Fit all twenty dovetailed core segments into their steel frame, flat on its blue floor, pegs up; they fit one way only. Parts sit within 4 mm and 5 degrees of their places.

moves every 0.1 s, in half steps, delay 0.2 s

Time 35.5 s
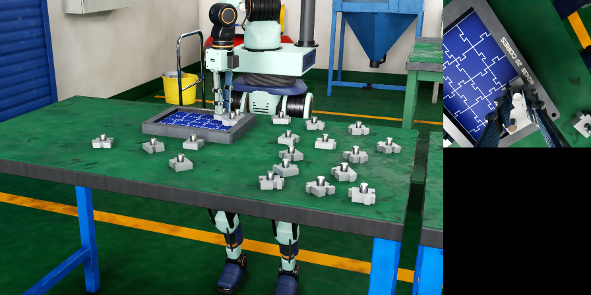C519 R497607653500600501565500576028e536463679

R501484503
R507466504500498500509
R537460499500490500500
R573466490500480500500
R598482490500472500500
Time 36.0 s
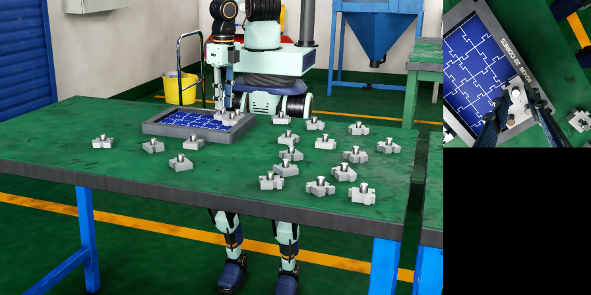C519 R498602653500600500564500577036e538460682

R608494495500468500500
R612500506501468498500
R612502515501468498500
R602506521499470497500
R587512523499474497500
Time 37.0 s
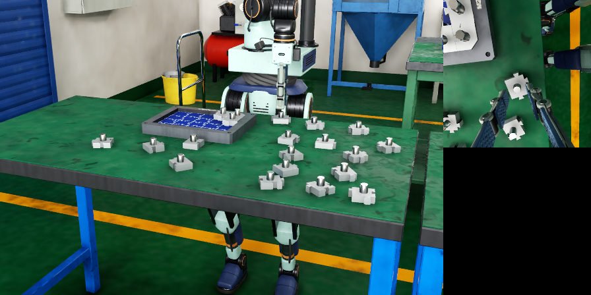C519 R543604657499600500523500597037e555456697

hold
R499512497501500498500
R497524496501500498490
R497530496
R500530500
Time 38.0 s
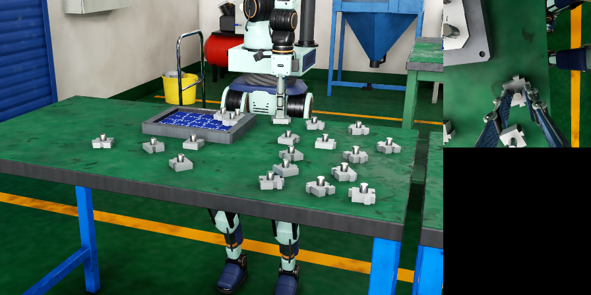C519 R542611657500600500523500597027e554460688

R500504500500500500490
R500504500500500500490
R500504500498500499490
R500502500498500499480
hold
hold
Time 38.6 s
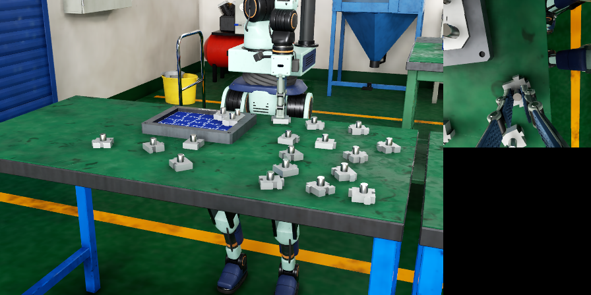C519 R542611657500600500523500597018e554460688

hold
hold
hold
hold
R500482500500494500500
R498460499500486500500
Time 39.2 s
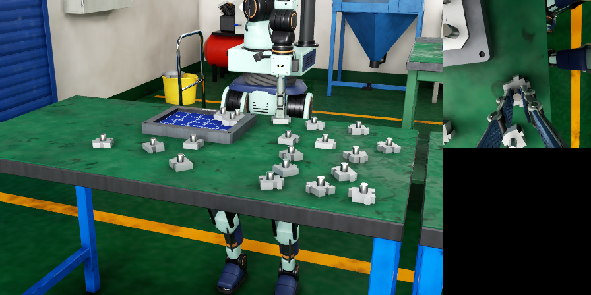C519 R542611657500600500523500597017e554460688

R490446497497464501500
R479442493497444501500
R467450490498434499500
R457464487498432499500
R452476484497432501500
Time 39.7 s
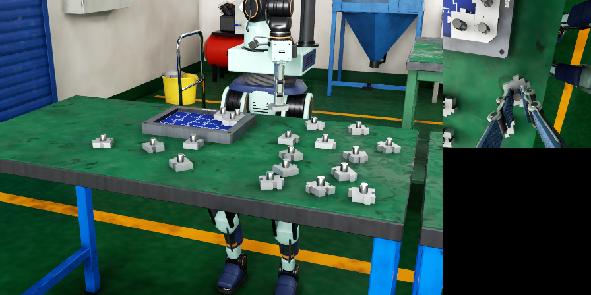C519 R539600656501600498490502600017e550454698

R451484486497432501500
R450490488498430499500
R451492490498430499500
R452496493497432501500
R453498496497432501500
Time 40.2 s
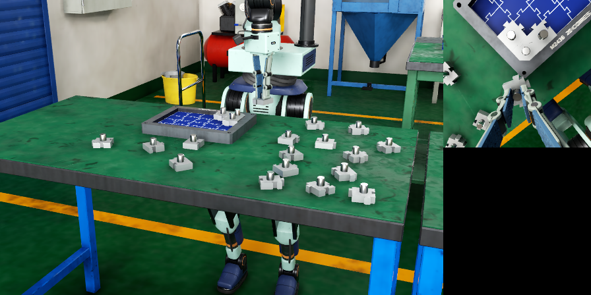C519 R526595652504600498431504572017e538452701

R453498496500430500500
R452498497500430500500
R451498499500432500500
R451498504501432498500
R451498504501432498500e475506487
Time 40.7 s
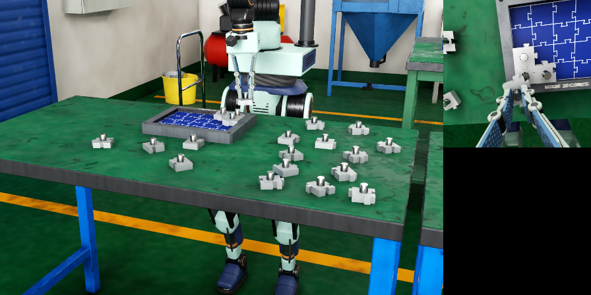C519 R513594651505600500401505515017e530452698

R450500505500430500500e477506488
R449500507500430500500e472506492
R446498513501430498500e471508496
R443498513501432498500
R444500516500432500500
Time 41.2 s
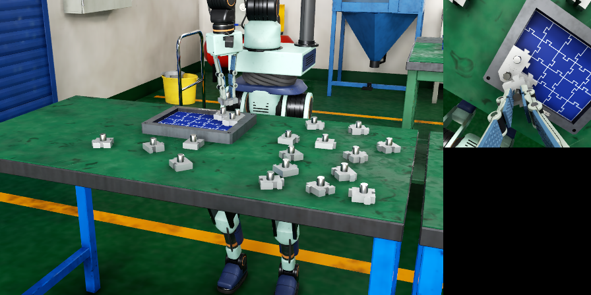C519 R499595652506600504413508451017e522454695

R450508514502436501500
R457516514502446501500
R474524507500468500500
R492526503
R502520501
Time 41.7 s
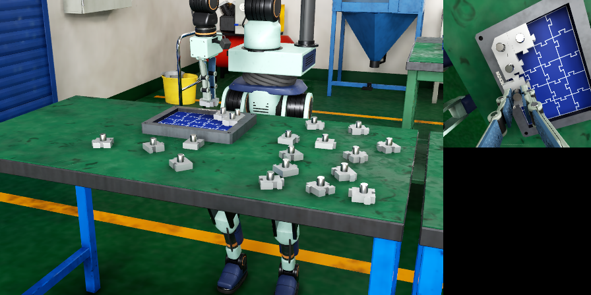C519 R485597656504600508453509412017e514456693

R502510501
R500502500
hold
hold
hold
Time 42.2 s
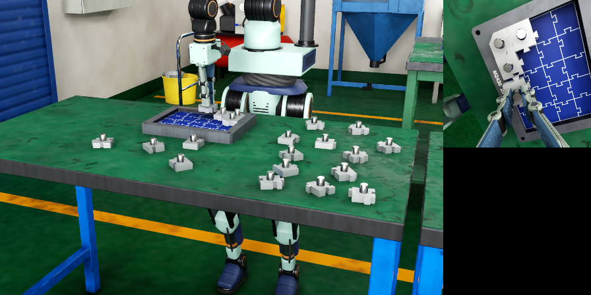C519 R485601656504600508455509411017e512459690

R502500501
R504504502502500501500
R504506500
R501506498
R500504500
R503502499
R505500498
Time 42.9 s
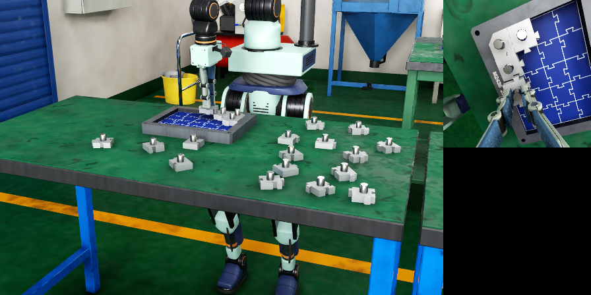C519 R486603656503600509455509411017e512459689

R502500496
R500500496497500501500
R500504500492500503500
R503508504489500503500
R503508504491500504500
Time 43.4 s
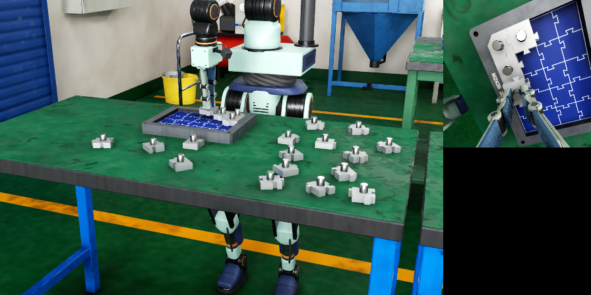C519 R486604656503600508455509411017e512460688

R503506504494500503500
R503506504
R504508505498500499500
R504508505
R503504504
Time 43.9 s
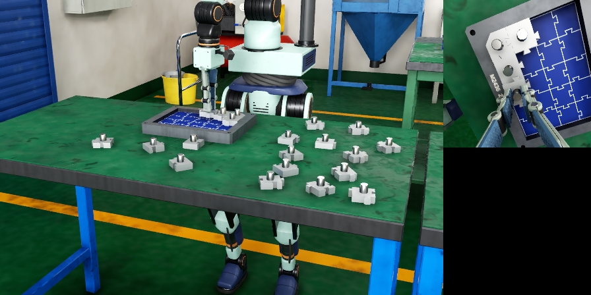C519 R486606656500600501455501411017e511459690

R503504504
hold
hold
R500498500500500500500
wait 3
R500500500500500500511
hold
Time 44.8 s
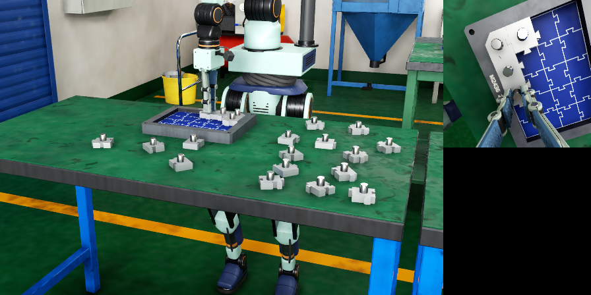C519 R486607657500600500455500411017e511459690

hold
hold
R502498501
R503482504
R507464499500498500509
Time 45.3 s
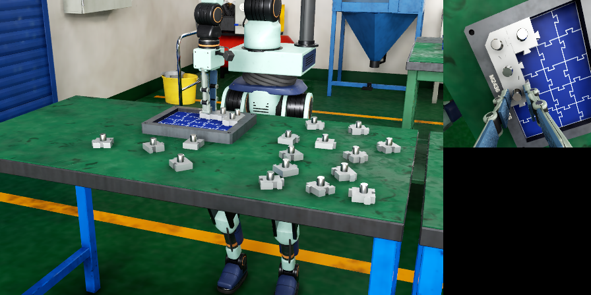C519 R486607657500600500455500411028e511459690

R535462480501494498500
R563468456500490500500
R585482445500488500500
R597494447500488500500
R603500450500486500500
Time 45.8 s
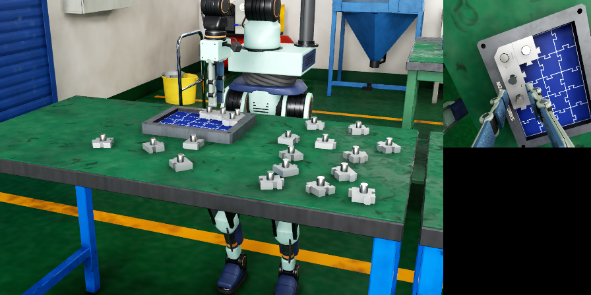C519 R494599652500600500458500409037e517455694

R606500456501486498500
R611500465499486497500
R609500473498486499500
R612500484498484499500
R614500494499484497500e547502497
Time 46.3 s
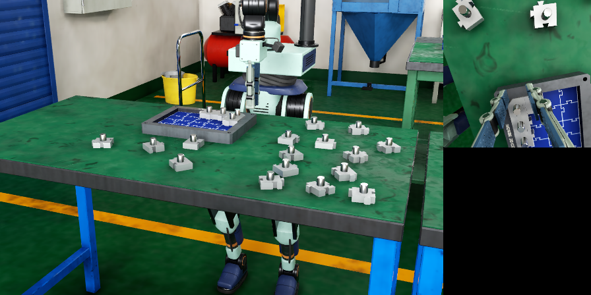C519 R522598639500600501470500405037e528456689

R614500503499486497500
R614500510499486497500
R603506515500488500500
R584514517500490500500
R553524512499494497500
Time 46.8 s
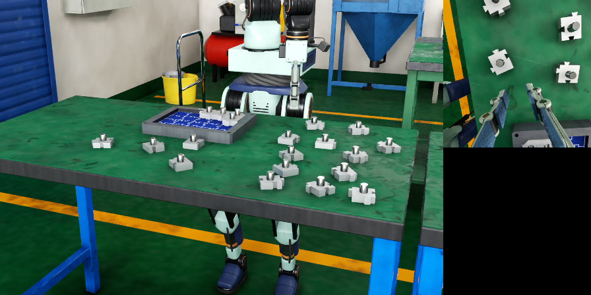C519 R553598638500600500484500401037e541457689

R525528504499496497500
R508518502
R502506501
R500500500
hold
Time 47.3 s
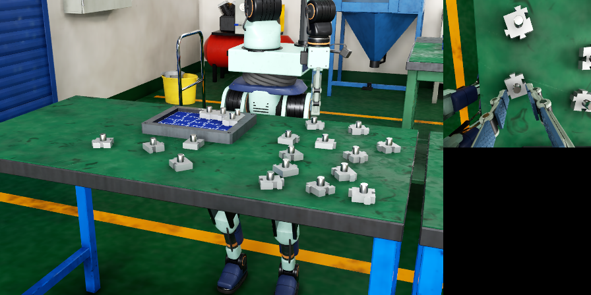C519 R566604641500600500490500401037e548460685

R500502500
R498512499
R498524499500500500490
R499530497
R500530500
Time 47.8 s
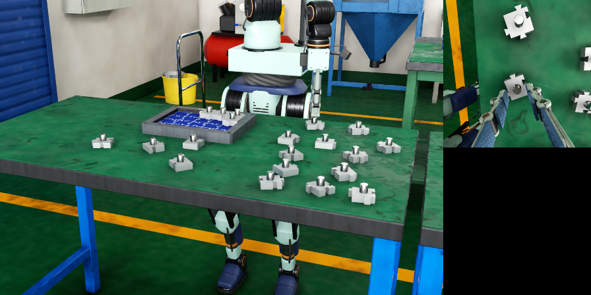C519 R566606641500600500490500401037e548461685

R500522500
R500514500
hold
hold
R500504500500500500473
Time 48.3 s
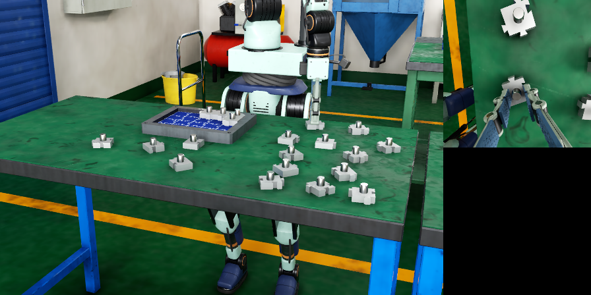C519 R566611641500600500490500401027e550464680

hold
R500502500
hold
hold
hold
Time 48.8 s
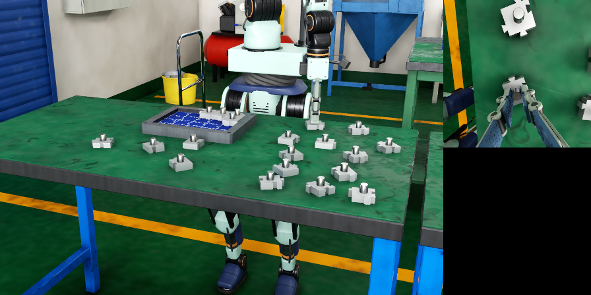C519 R566611641500600500490500401017e550464680

hold
hold
R500482500500506500500
R497460501500516500500
R490446497500536500500
R479444496501556498500
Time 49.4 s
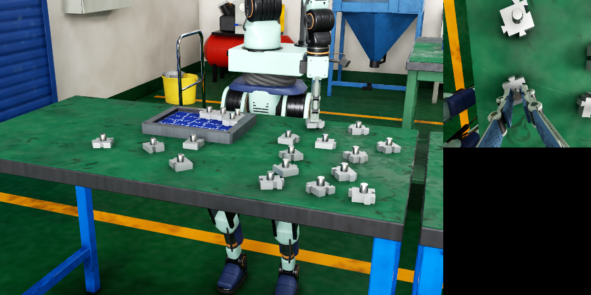C519 R566609641500600500486500401017e549463681

R468450492501568498500
R458464489501570498500
R454476489500570500500
R452482488500570500500
R454488489498570499500
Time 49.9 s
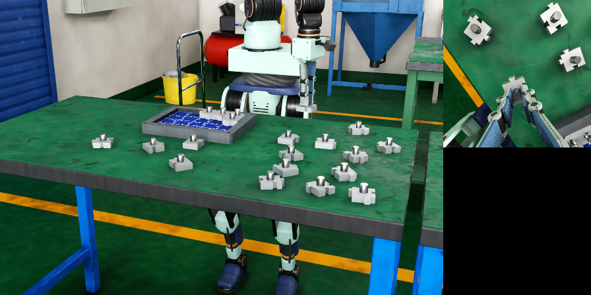C519 R560597639501600500440500420017e546457691

R454492489498568499500e504498505
R453496491500568500500
R455498490500570500500
R454498489499570502500
R455498490499568502500
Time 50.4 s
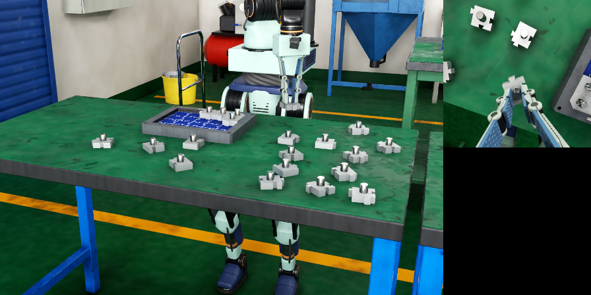C519 R545595636501600498402501482017e545456692

R457498491499568502500
R455500490500570500500
R454500489498570499500
R454498489497570501500
R455496490499568502500
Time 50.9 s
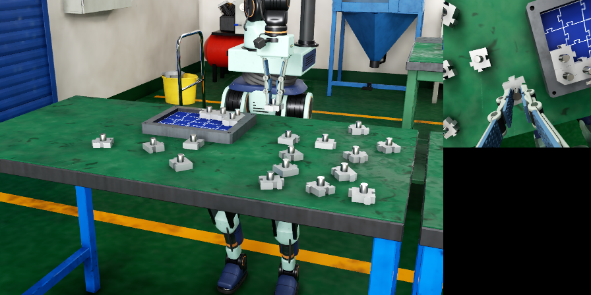C519 R533595634499600498412500547017e546457690

R455498490499568502500
R453500491499570502500
R451498490499570502500e514518478
R449498489499570502500e516520474
R449498489499570502500e511520474
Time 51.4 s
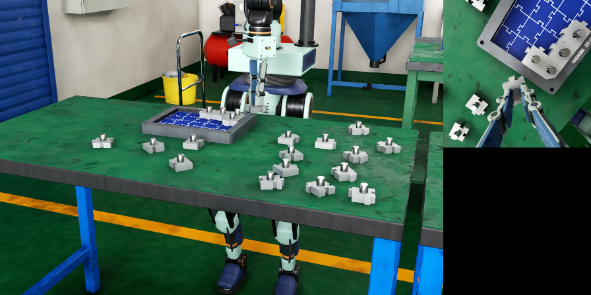C519 R520595631497600498460500592017e548459686

R447498488499570502500e507522470
R446500487499568502500e504526466
R449508489499564502500e501530462
R455516490499556502500e500532462
R473524495499532502500
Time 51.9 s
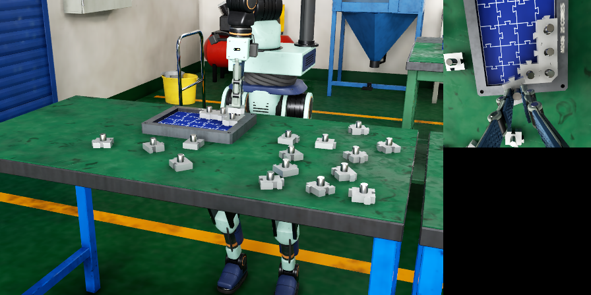C519 R506595627496600501525500597017e550465678

R491528500500512500500
R502520501
R502510501
hold
hold
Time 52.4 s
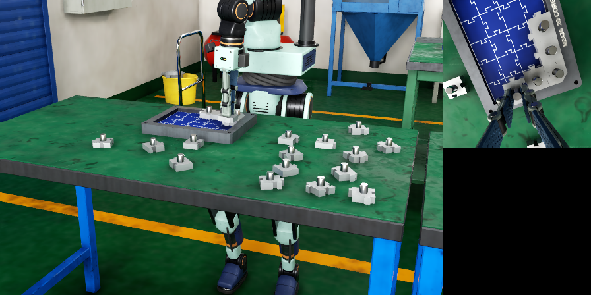C519 R501601627496600502545500589017e550471671

R500498500
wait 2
R499502502
R499504502
R499506502
R499506502
R501504503
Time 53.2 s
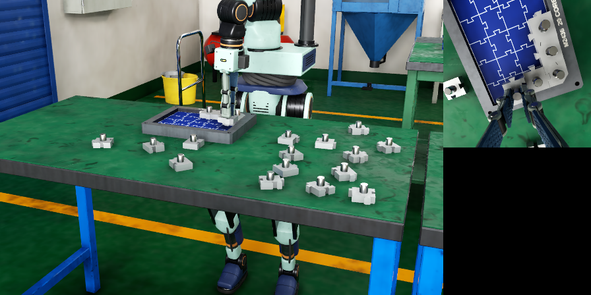C519 R501602627496600502545500589017e549472670

R500502504
R499502506
R495502504
R495506504499502497500
R496510503498500495500
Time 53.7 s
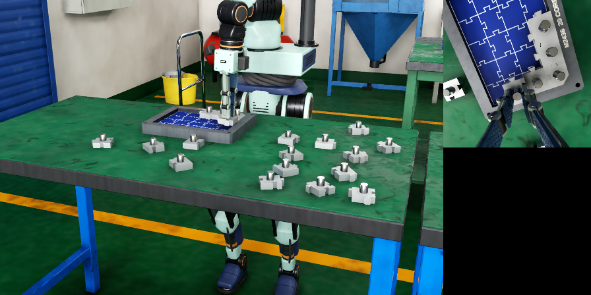C519 R501603627496600502545500589017e549472670

R499508502499500493500
R500508500498500495500
R504508500
R504508500
R504506500
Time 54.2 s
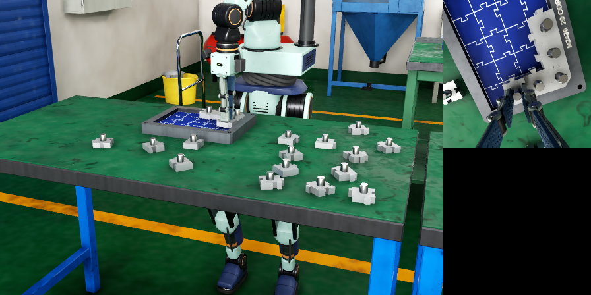C519 R500606628500600500546500589017e545472669

R504504500
hold
hold
R500498500500500500500
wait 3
R500500500500500500511
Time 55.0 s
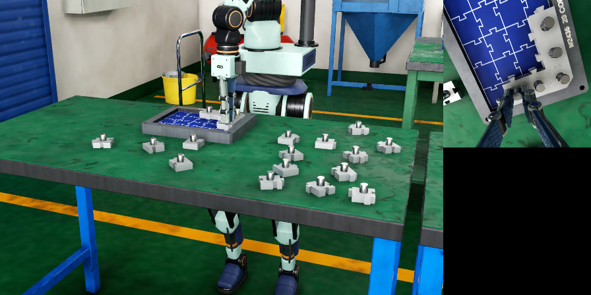C519 R500607628499600500546500589017e545473668

hold
hold
hold
R502496501
R503486499501500498500
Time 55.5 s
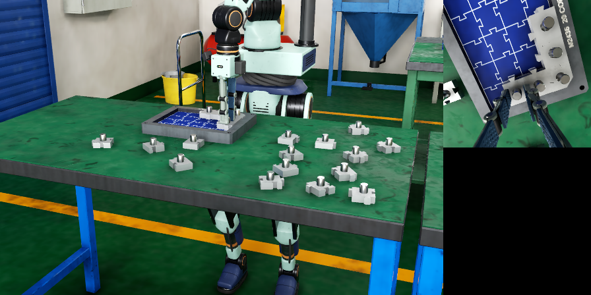C519 R500607628499600500546500589028e545473668

R504472500
R502462501
R502464501
R500482500500500500500
hold
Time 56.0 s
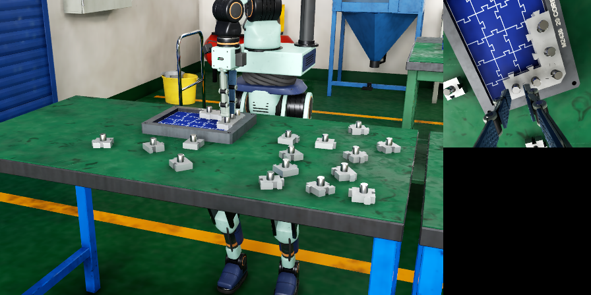C519 R501600628500600500546499589028e546470671

hold
hold
B502504500
B504509500
R501500498 B506514500
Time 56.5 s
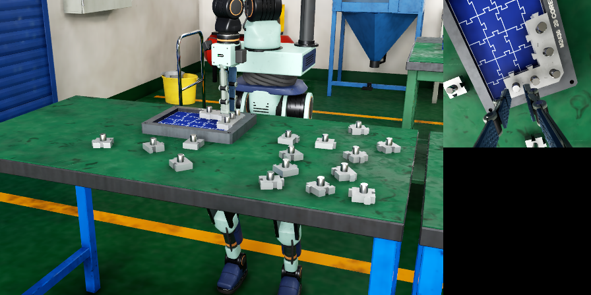C519 R501599628500600500546500589028e546469673

R500500500 B508518500
B510522500
B511526500
B513529500
B514532500
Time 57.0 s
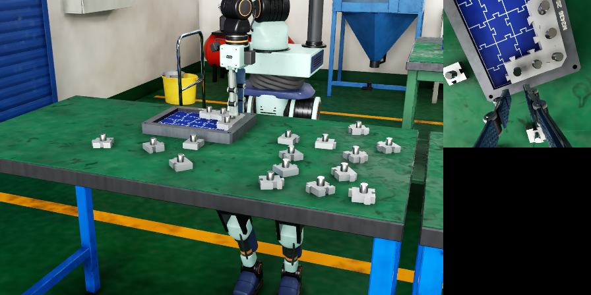C519 R508599620500600500546500589028e552469666

B515534500
B516535500
B516536500
B516537500
B515536500
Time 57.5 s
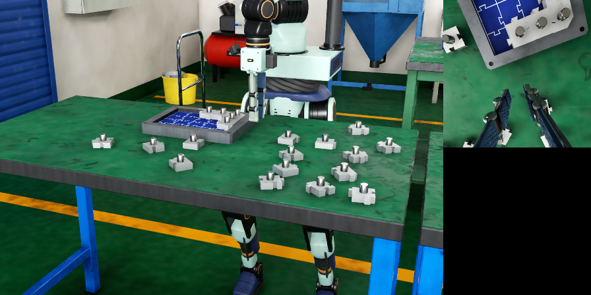C519 R522599606500600500546500589028e566469652

B515534500
B514532499
B513530499
B512527500
B510522500
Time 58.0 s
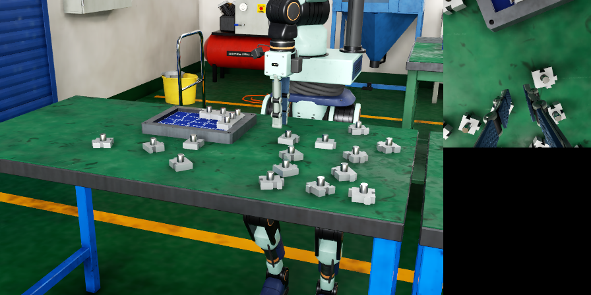C519 R536599591500600500546499589028e580469637

B508518500
B506514500
B504510500
B502505500
hold
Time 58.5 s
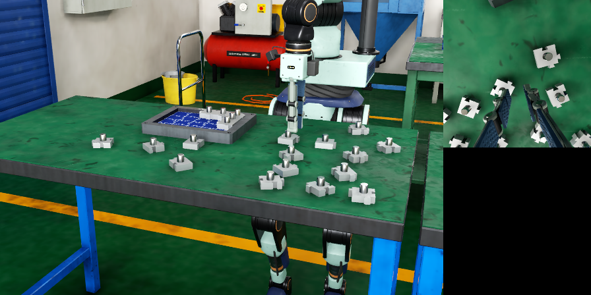C519 R544599583500600501546499589028e589469628

hold
R506498505500486500509
R515494510500468500500
R522496514500452500500
R527498518500438500500
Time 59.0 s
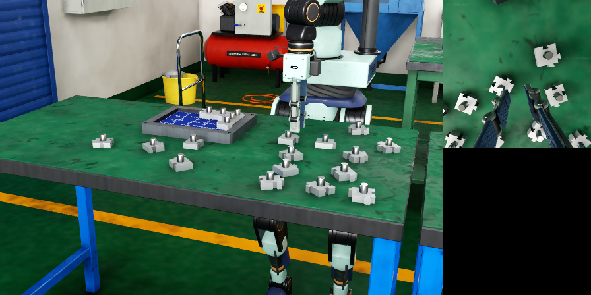C519 R546599583500600501539499592036e590468627

R528500519500430500500
R528500519500430500500
R527500518500430500500
R527500518500428500500
R525500517500428500500
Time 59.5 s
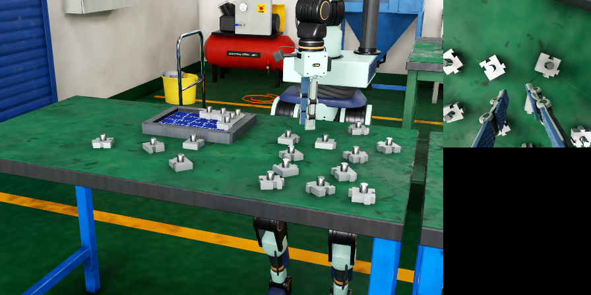C519 R552598587500600500485500599037e587463634

R525500517500428500500
R527500518501430498500
R525500517500430500500
R527504518500430500500
R527508518500430500500
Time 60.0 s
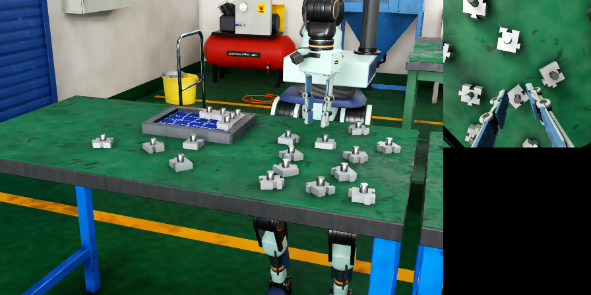C519 R560598593500600500421500561037e583458640

R523514516500434500500
R519520512500440500500
R512520506501454498500e496506487
R505518503501470498500
R502510501500484500500
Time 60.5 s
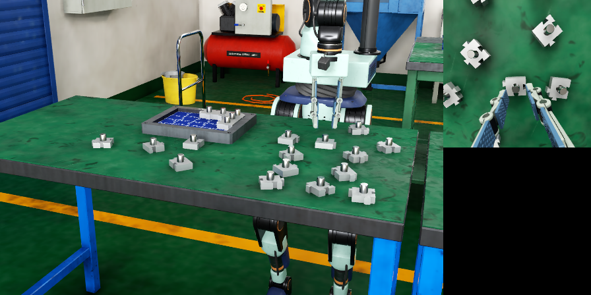C519 R566602597500600500400500504037e580457642

hold
hold
R500512500
R500526500500500500491
R501532498
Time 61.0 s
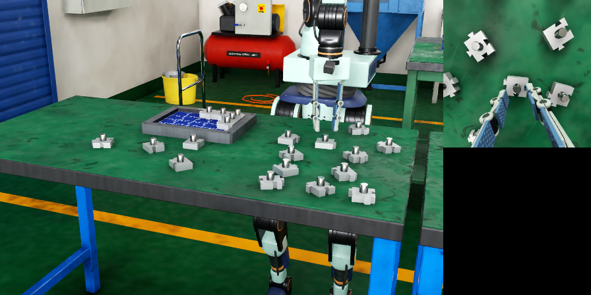C519 R567604597500600500400500493037e580458640

R502530501
R500522500
R500514500
hold
hold
